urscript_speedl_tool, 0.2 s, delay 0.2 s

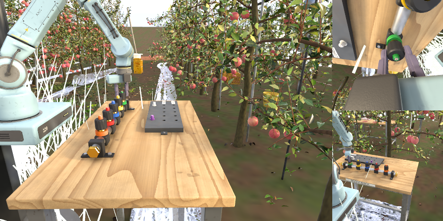R -186 212 937, 0 100 0, -88 0 -47, 32. Camera 1155, 0 30 95, 100 0 0

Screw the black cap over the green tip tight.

speedl(in_tool([0.034, 0.007, 0.006, 0.00, 0.04, 2.16]), a=5)
rq_move(175)
